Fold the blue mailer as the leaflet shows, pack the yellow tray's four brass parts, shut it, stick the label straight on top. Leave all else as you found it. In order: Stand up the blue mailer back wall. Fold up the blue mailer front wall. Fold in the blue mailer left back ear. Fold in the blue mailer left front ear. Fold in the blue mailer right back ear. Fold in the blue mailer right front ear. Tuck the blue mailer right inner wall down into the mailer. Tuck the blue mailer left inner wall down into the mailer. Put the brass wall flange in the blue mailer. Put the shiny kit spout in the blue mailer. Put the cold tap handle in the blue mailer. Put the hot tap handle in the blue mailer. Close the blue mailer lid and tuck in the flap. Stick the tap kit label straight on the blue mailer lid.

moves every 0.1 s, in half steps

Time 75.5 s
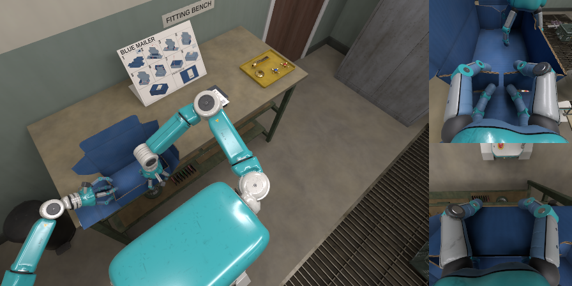C559 R447741347498600504401498511082t500453623i547500624m500548623r453500623e504659381 L405735331569546556570437465045t500537622i530500621m500479619r475500620e362713229

R506514500r495500502 Lt500492499i494502499m501493503r497502502
R507496499t500499500i501500500m500493501r493500502 Lt500495499i497502500m501488504r493502502
R507476499t500495500i505500499m500499501r489500501 Lt500496500i499500501m500492503r495500502
R504458499m500506500r490500500 Lt500497500i500500501m500493502r494500502
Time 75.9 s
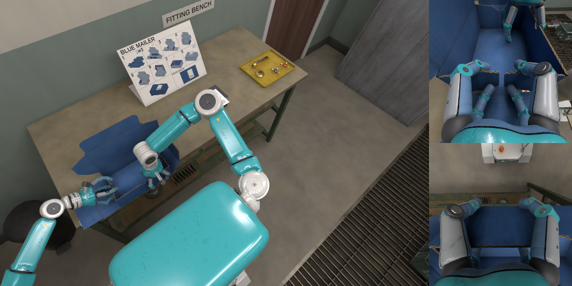C559 R448738347500600501401500511080t500450623i549500623m500543624r445500625e505658382 L405735331569546556570437465051t500539623i532500623m500474621r474500620e362713229

R502434496i504500500m500508500r499500499 Lt500497500m500495502r494500502
R501414499m500507499r504500499 Lt500497500i499500500m500494502r494500502
R508402509500486500500r505500499 Lt500496500m500496502r496500502
R517398522500466500500e545456502 Lt500493499i495500498m500499500r501500500
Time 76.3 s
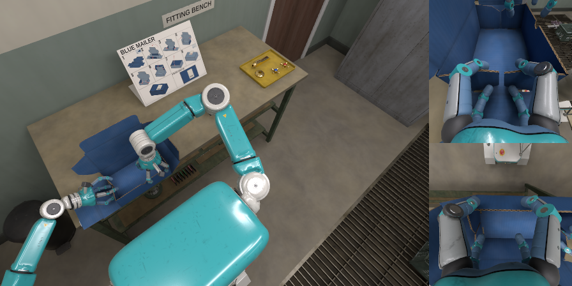C559 R449720348500600501400500504089t500448623i552500623m500551623r448500624e510651381 L405735331569545556569437465056t500541623i534500623m500471622r470500622e362713229

R529404538500448500500e559466508 Lt500492499i492500498m500503499r504500499
R537412550500434500500e566478513 Lt500491499i492500498m500504499r505500499
R544424560500424503500 Lm500505499r506500499
R548436567500420506500 Lt500491499
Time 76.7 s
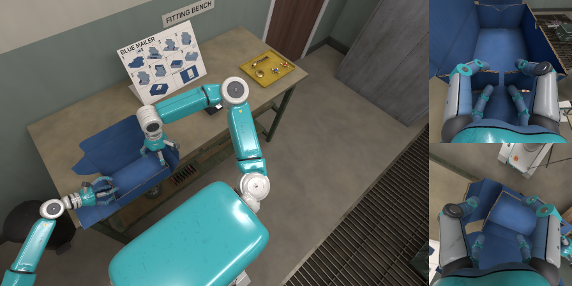C559 R457702359498600500411498455090t500448623i552500623m500551623r448500623e524645384 L405735331569546556569437465054t500540623i533500622m500472621r472500621e362713229

R554464575501418510500 Lm499504499r504500499
R557490583501418516500 Lt500492499i494500499m499502500r501500500
R560510586498420518500e607540519 Lt500493499i495500499m499500500
R559518589496422522500e603540509 Li496500499m499499500r499500500
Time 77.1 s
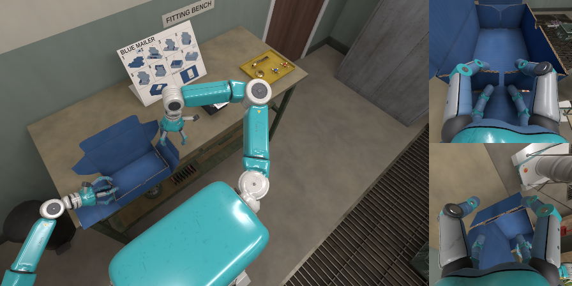C559 R470701377488599494452489413090t500448623i552500623m500551623r448500623e545652389 L405735331569546556570437465054t500540623i533500622m500473621r472500621e362713229

R554524580496426522500 Li497499500m499499501
R546532569496436520500 Lt500494500m499499501
R526542544496456517500 Lt500493500i495499500m499500501
R505556514495480513500 Lm499500500r500499500
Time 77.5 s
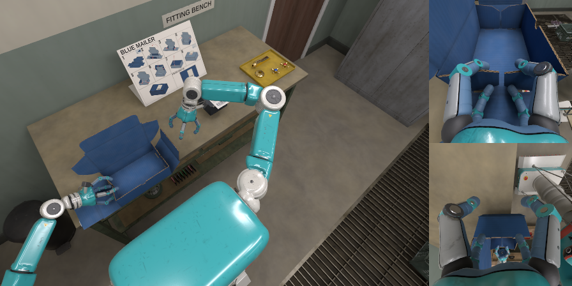C559 R477709390478596483491481402090t500448623i552500623m500551623r448500623e561661390 L405735331569546556569437465054t500540623i533500623m500473621r472500621e362713229

R490560495494496511500 Lt500493499m499500500
R488556492492500510500 Li495499499m499499500
R492538494 Lt500494499i496499499r499500500
Lm499499501r499499501
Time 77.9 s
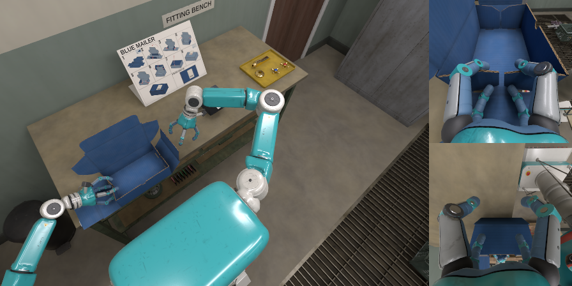C559 R475719388474594479493476403090t500448623i552500623m500551623r448500623e562667391 L405735331569545556569437465054t500540623i533500623m500473621r472500621e362713229

R499502499 Lm499499501
Lt500493499i495499499m499500500r501499500
Li494499499m499500500r501499500
Li495499499m499500500
Li495499499m499500500r500499500
R499496499 Li495499499m499500500r501499500
hold
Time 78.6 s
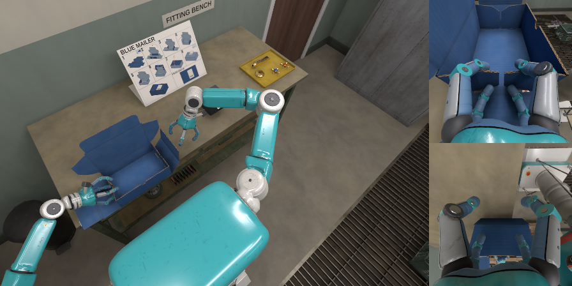C559 R475719388474594479493476403090t500448623i552500623m500551623r448500623e562667391 L405735331569546556569437465054t500540623i533500622m500473621r472500621e362713229

Li495499499m499501500r501499500
hold
hold
R488490487
R473484473e479488503 Lt500492499i494499499m499501500
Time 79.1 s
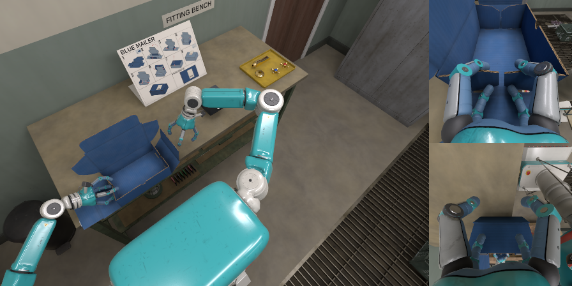C559 R474718386474594479493476403090t500448623i552500623m500551623r448500623e561667391 L405735331569546556569437465054t500540623i533500622m500473621r472500621e362713229

R455488462 Li494499499m499501500
R447494456m500499500 Li495499500m499501501r502499500
R441498453t500505500i494500500m500493500r506500500 Lt500493500i495499500m499501501r502499500
R440500452t500509500i487500500m500487500r513500500 Li495499499m499501500
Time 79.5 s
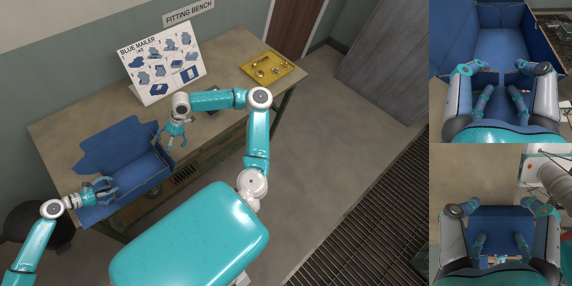C559 R464717378474594479493477403087t500449623i551500623m500550623r450500623e551666393 L405735331569546556569437465053t500540623i533500623m500473621r472500621e362713229

R440508452t500513499i482500498m500482498r518500498e436500504 Li495499499m499500500r501499500
R443514455t500498500i503500500m500504500r496500500e436500501 Lt500494499i496499499m499499500r500499500
R449520462502500496500r488500500 Li497499500m499499501r499499501
R456524467505500493500m500514501r484500500 Li497499500m499498501
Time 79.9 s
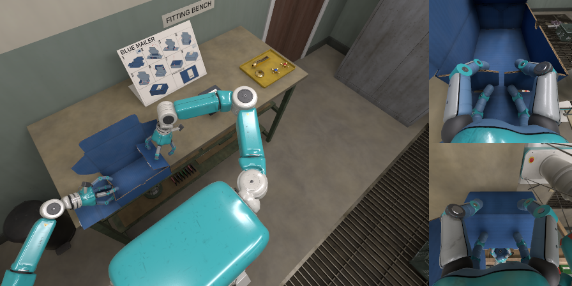C559 R451721368476595480492478403080t500452623i547500623m500546623r454500623e537666393 L405735331569546556570437465054t500540623i534500623m500473621r472500621e362713229

R464526473506500495500m500510500r488500499 Li496499500m499499501
R474528480506500495500t500501500i500500499m500505500r495500500 Lt500494500i495499499m499499501
R489530491506502492500i499500500r503500500
R500528500509500489500t500503500i498500500m500497501
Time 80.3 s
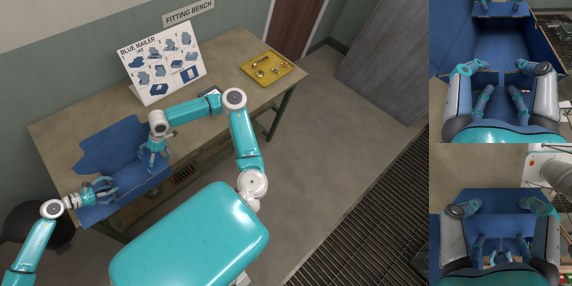C559 R447726364480597485491482402087t500452623i549500623m500552623r448500623e528667392 L405735331569546556569437465054t500541623i534500623m500473621r472500621e362713229

R503524503509500489500t500500499i499500500m500495500r506500500
R501524504509500489500t500499500r506500500
R500520506509500489500t500498500m500495500r506500500
R498516507510500488500i501500500m500494500r506500500
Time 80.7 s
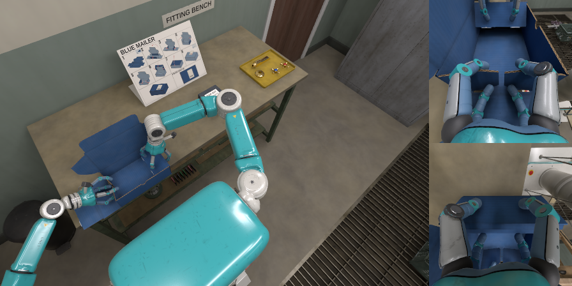C559 R447731365488599491490490401083t500451623i548500623m500548623r453500623e523668391 L405735331569545556569437465055t500541623i534500623m500473622r472500621e362713229

R498514507509500486500m500495500r506500500 Li495499499m499499500
R501512507509500486500m500495500r505500501 Li495499499m499499500
R501510507508500490500m500495500r501500501 Li495499499m499499500
R501508507506500492500m500495500 Lt500492499i495499499m499500500r500499500
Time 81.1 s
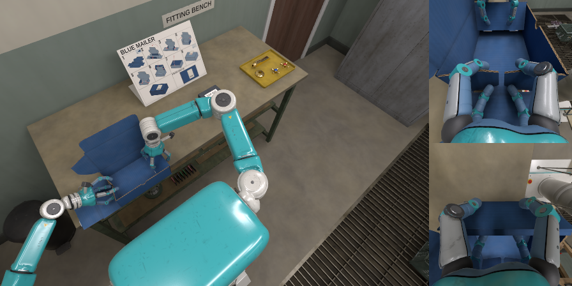C559 R447733366495600496490496401079t500451623i548500623m500544623r456500623e518668390 L405735331569545556569437465055t500541623i534500623m500473621r472500621e362713229

R500508506506502492500t500504500i494500500m500495500r505500500e486492494 Li494499499m499500500
R501508504506502492500t500507500i490500500m500491499r510500499 Li494499499m499500500
R503506503 Li494499499m499500500
R506506503 Lt500492499i494499499m499501500r501500499
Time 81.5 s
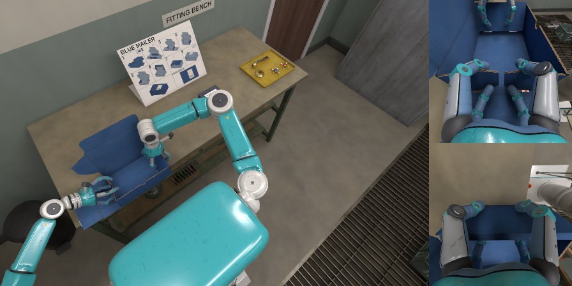C559 R447735367500600500489500401067t500457623i540500623m500538622r461500623e516667389 L405735331569545556569437465055t500541623i534500623m500473621r472500621e362713229

R506504503 Lm499501500
R506502503 Li493499499m499501500
R506502503499500501500 Lt500491499i493499499m499501500r502500500
R504500504497500506500 Lm499502500
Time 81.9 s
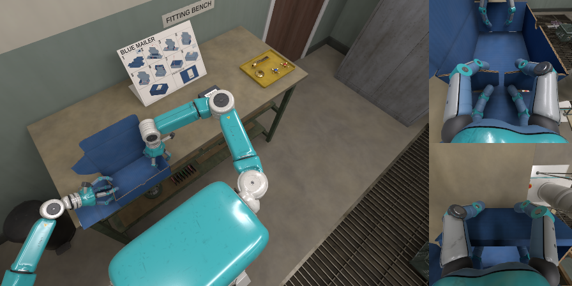C559 R448736368499600499489499401066t500458623i539500623m500537622r462500623e517667389 L405735331569545556569437465054t500540623i533500623m500473621r472500621e362713229

R503498503494500508500t500507499i493500499m500491499r510500499 Lm499502500
R501496501494500508500 Li493499499m499502500
R503494503495500507500t500507499i493500498m500491499r510500498
R504492504495498507500t500507499i492500498m500490498r511500498 Lt500492499i494499499m499501500
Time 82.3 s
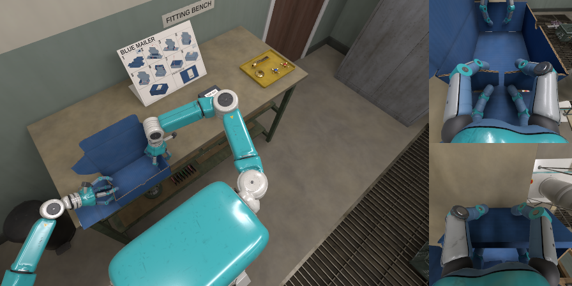C559 R448736368494600496489495401053t500464622i532500622m500531622r469500622e521668391 L405735331569545556569437465054t500540623i533500623m500473621r473500621e362713229

R506490503494500505500t500507499i491500498m500489498r512500497
R506490503496500504500t500507499i491500498m500488497r512500497 Li494499499m499500500r501500500
R504492504t500507499i491500498m500488497r512500497 Li494499499m499500500
R504492504t500508498i491500498m500488496r512500496 Li494499499m499500500
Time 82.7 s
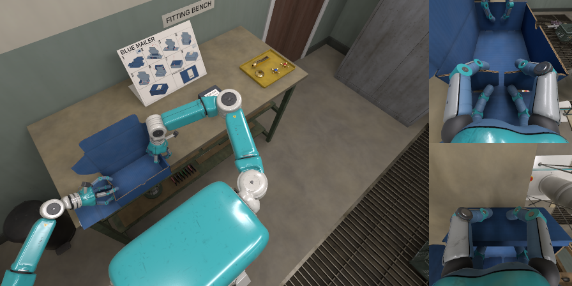C559 R449734369491599493490492401033t500474621i521500619m500520620r479500620e524668391 L405735331569546556569437465054t500540623i533500623m500473621r473500621e362713229

R501492501t500508498i491500498m500488496r512500496 Li494499499m499501500
Rt500508498i491500498m500488496r512500496
Rt500507499i492500498m500488496r512500496
Rt500506498i490500496m500488495r512500495
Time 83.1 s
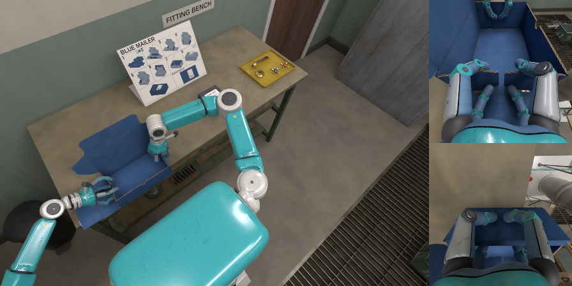C559 R450734369491599493490492401015t500484619i516500619m500512619r488500619e524668392 L405735331569545556569437465054t500540623i533500623m500473621r473500621e362713229

Rt500506498i488500494m500488494r513500494
R499496501t500506497i486500493m500487493r513500493
Rt500506498i485500493m500486493r514500493
R500500500t500506497i483500491m500485491r515500491 L500510500
R500502500r516500491 L500506500
R500504500500500497500t500505498i485500492m500486492r514500492 L499502499
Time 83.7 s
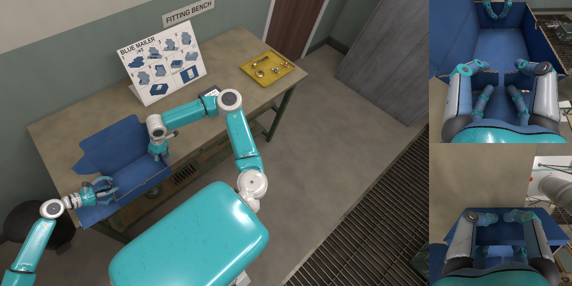C559 R449734369491599493490492401012t500485619i516500620m500511619r489500619e524668392 L405735331569546556569437465054t500540623i533500623m500473621r472500621e362713229

R500504500t500504498i487500493m500488493r512500493 L499502499
R500506500t500503499i488500494m500489494r511500494 L500502500500500500500t500494499i496499499m499501500r500500501
R500508500m500490494 L500500500t500495500i497499500m499499501r499500501
R500508500501502499500t500502499i489500495r510500495 Lt500496500i499499500m499498501r497500501
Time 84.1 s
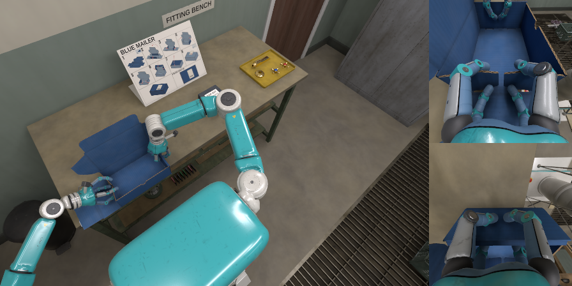C559 R449734369492599493490493401012t500485619i516500620m500511619r489500619e523668391 L405735331569546555570437465053t500539623i532500622m500472621r472500621e362712229

R500510500m501491495 L500500500t500497500i500499500m499497501r496500501
R500512500501500499500r509500495 L500500500t500498500i500499500m499496501r495500501
R500514500501500499500i490500495m501491495 L500498500i500499500m499496501
R500514500m501491495 Li500499500m499496501r495500501
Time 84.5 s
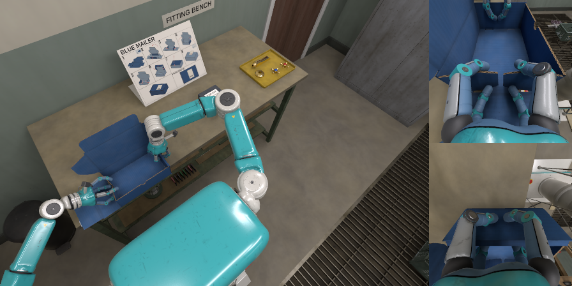C559 R449734369493600495490494401012t500485619i516500620m500511619r489500619e522668391 L405734331569546556570437465056t500539623i533500623m500470622r470500622e362712229

R500516500500500497500m501492496 L499498501t500499500i500499500m499498501
R500516500500500497500i489500495m501492496r508500496 Li500499500m499499500
R500518500t500501500m501492496 L499496501t500499500i500499500m499501500r500499501
R503518500500500497500i490500496m501492496 Lt500498500i499498500m499502500r502499501
